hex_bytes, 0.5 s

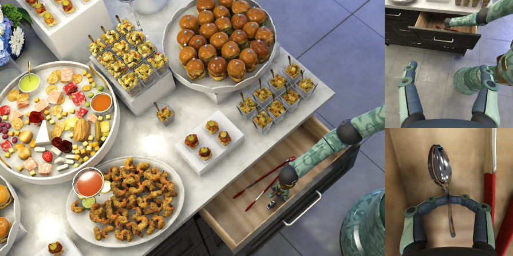R 66 1967 671, -22 97 -11, -64 -5 77, 0, tips 0 -6 84, 0 5 85. L 444 1499 410, -58 66 48, 68 7 73, 83, tips 0 50 96, 0 -49 97. Camera 1974, -11 89 44, 99 13 0

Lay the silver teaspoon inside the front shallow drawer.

7FF7FC808800800800ABB80074A8078008E98267FD7FF7FD800800800000800800800800800800
